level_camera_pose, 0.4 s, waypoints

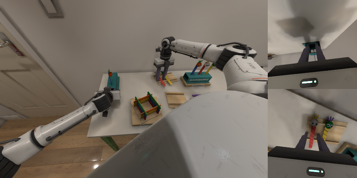R 207 466 525, 2 99 -10, 96 1 28, 42. L -148 468 412, -6 59 80, -100 0 -8, 26. Base. Head -35 48. Camera 487, 0 74 67, 100 0 0
R552616381502599490596501528042 L463617353494559580400500492026 B500500500 E500500

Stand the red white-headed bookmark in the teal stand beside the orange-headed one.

R552617382502599490596501528000 L462620353493562578400500491026 E502500
